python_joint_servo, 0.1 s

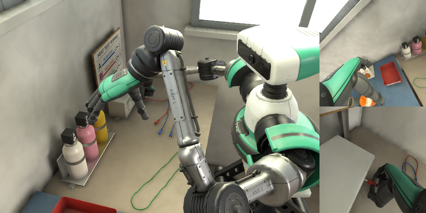R joints 51 58 -54 54 46 -69 107, 513 -614 23, 23 15 -96, -22 -95 -20, 2, tips 17 34 106, 19 57 108, 6 45 63, -10 43 56, -22 42 51. L joints 112 44 -50 96 76 -116 44, 461 204 569, 0 0 -100, -100 0 0, 96, tips 15 12 123, 21 -106 124, 4 -106 125, -13 -107 122, -28 -104 102. Torso joints 273. Base. Camera 338 723 989, 4 -80 -60, -100 -5 0
right.servo_j([0.886, 1.021, -0.936, 0.937, 0.809, -1.204, 1.862])
right.gripper.move(0.002)
right.move_thumb(0.017, 0.034, 0.106)
right.move_index(0.019, 0.057, 0.108)
right.move_middle(0.006, 0.045, 0.063)
right.move_ring(-0.010, 0.043, 0.056)
right.move_little(-0.022, 0.042, 0.051)
left.servo_j([1.946, 0.763, -0.880, 1.675, 1.333, -2.018, 0.768])
left.gripper.move(0.096)
left.move_thumb(0.015, 0.012, 0.123)
left.move_index(0.021, -0.106, 0.124)
left.move_middle(0.004, -0.106, 0.125)
left.move_ring(-0.013, -0.107, 0.122)
left.move_little(-0.028, -0.104, 0.102)
torso.move(0.273)
base.move(0.000, 0.000, 0.000)

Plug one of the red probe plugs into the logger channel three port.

right.servo_j([0.888, 1.019, -0.936, 0.935, 0.807, -1.205, 1.862])
right.gripper.move(0.000)
right.move_thumb(0.018, 0.037, 0.105)
right.move_index(0.019, 0.053, 0.106)
right.move_ring(-0.011, 0.043, 0.056)
